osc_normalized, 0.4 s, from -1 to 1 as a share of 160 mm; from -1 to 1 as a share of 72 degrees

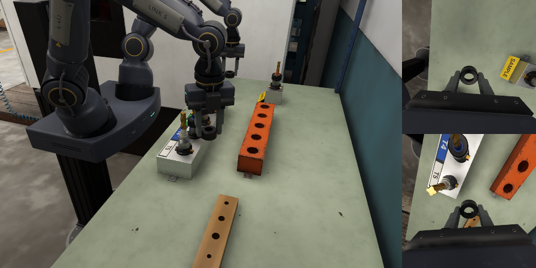R 481 -196 1009, 1 0 -100, 86 52 1, 41. L 404 371 964, 0 1 -100, 98 18 0, 41. Base. Camera 648 -771 1369, -26 81 -53, 95 32 1

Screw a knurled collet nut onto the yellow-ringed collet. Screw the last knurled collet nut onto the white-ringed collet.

[-0.283, 0.081, 0.342, -0.002, 0.001, 0.526, 0.43, -0.003, -0.501, 0.271, -0.001, -0.001, 0.024, 0.43, 0.000, 0.000, 0.000]
